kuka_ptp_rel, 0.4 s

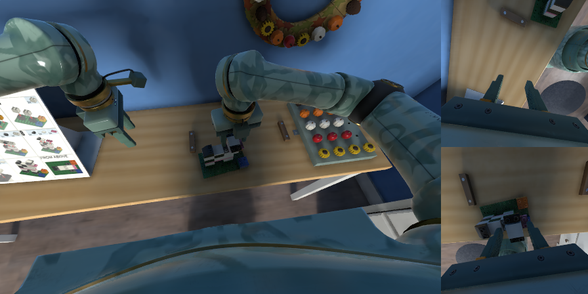R joints 77 27 -74 120 121 -132 128, 396 -77 132, 0 0 -100, 14 -99 0, 51. L joints 98 51 -87 124 126 -112 30, 420 195 181, 0 0 -100, -99 -16 0, 47. Torso joints 253. Base. Camera 166 -8 528, 47 -6 -88, -13 -99 0

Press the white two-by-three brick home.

R: PTP_REL {A1 -0.53, A2 0.66, A3 0.23, A4 0.20, A5 -0.46, A6 0.12, A7 -0.68}
R: GRIP(58.8)
